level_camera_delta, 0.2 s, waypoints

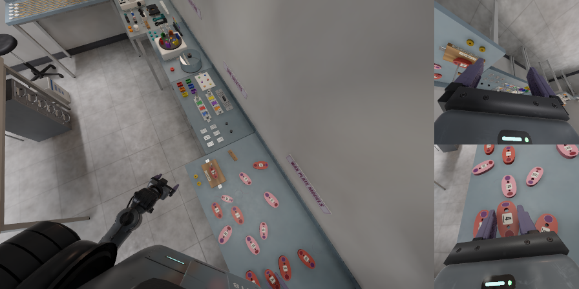R 263 899 -339, -44 62 65, 83 0 55, 45. L -254 801 103, 9 90 43, -86 -15 48, 94. Base. Camera 984, 0 93 36, 100 0 0

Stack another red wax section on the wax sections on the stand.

R500497499501500501490 L500500500500500501500 B503508500
